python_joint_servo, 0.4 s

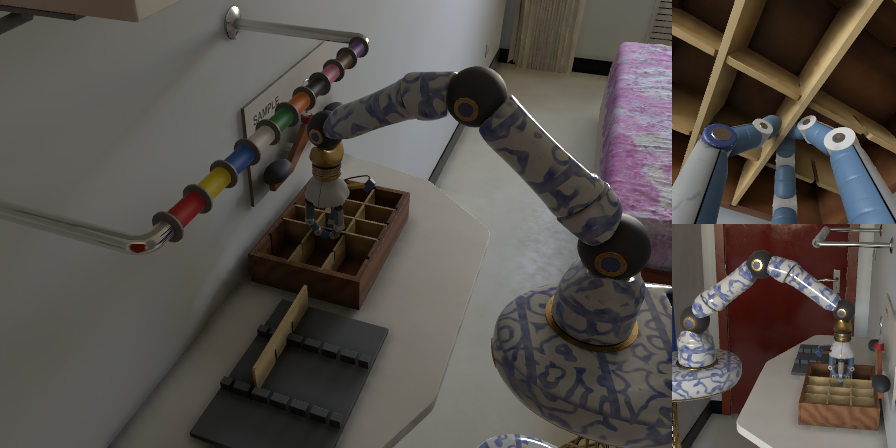R joints 18 44 -7 78 5 58 -101, 569 -218 69, 0 -1 -100, 27 96 -1, 0, tips 0 -10 146, 5 4 146, -5 4 145. Torso joints 531. Base. Camera 413 858 873, 10 -81 -58, -99 -12 -1
arm.servo_j([0.322, 0.767, -0.128, 1.359, 0.095, 1.020, -1.761])
arm.gripper.move(0.000)
arm.move_thumb(0.000, -0.010, 0.146)
arm.move_index(0.005, 0.004, 0.146)
arm.move_middle(-0.005, 0.004, 0.145)
torso.move(0.531)
base.move(0.000, 0.000, 0.000)

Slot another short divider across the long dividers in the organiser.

arm.servo_j([0.321, 0.780, -0.130, 1.361, 0.098, 1.007, -1.762])
arm.gripper.move(0.033)
arm.move_thumb(0.000, 0.017, 0.127)
arm.move_index(-0.024, -0.015, 0.116)
arm.move_middle(0.025, -0.014, 0.116)
